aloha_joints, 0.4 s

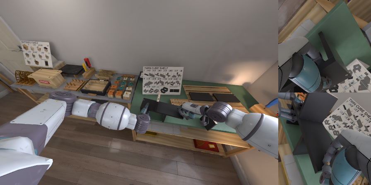R joints 49 70 -62 119 56 -38 13, 556 -248 134, 7 5 -100, 76 64 9, 0, tips 23 47 132, 29 69 135, 9 56 79. L joints 69 36 -104 119 -4 -74 -84, 605 23 124, 98 -18 0, 0 1 100, 9, tips 22 -40 153, 29 -69 154, 7 -69 153. Torso joints 553. Base. Camera 129 14 755, 70 12 -71, 17 -99 0
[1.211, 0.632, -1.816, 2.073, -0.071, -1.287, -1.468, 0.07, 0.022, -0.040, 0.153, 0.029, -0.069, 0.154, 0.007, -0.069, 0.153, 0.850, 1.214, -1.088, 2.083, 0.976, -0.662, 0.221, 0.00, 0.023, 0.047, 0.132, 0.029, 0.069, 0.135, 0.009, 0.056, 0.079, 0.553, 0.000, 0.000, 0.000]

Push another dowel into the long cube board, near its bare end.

[1.211, 0.633, -1.816, 2.076, -0.068, -1.288, -1.469, 0.00, 0.026, -0.076, 0.138, 0.029, -0.051, 0.147, 0.007, -0.058, 0.147, 0.852, 1.216, -1.085, 2.088, 0.977, -0.666, 0.222, 0.00, 0.028, 0.065, 0.122, 0.031, 0.051, 0.124, 0.009, 0.056, 0.079, 0.553, 0.000, 0.000, 0.000]
